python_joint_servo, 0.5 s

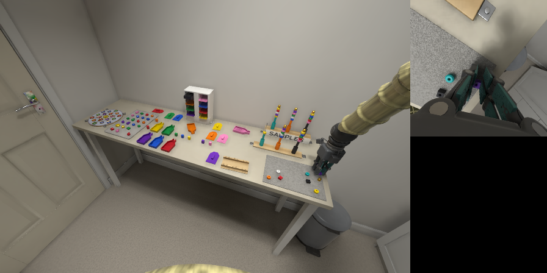R joints 132 18 -12 96 -5 -33 -19, 742 -477 830, 0 0 -100, 4 -100 0, 15. Torso joints 594. Camera 137 11 1455, 78 11 -62, 14 -99 0
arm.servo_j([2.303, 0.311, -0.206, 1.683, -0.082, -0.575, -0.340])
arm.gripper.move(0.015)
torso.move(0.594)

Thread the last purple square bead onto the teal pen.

arm.servo_j([2.370, 0.209, -0.187, 1.664, -0.019, -0.676, -0.223])
arm.gripper.move(0.000)
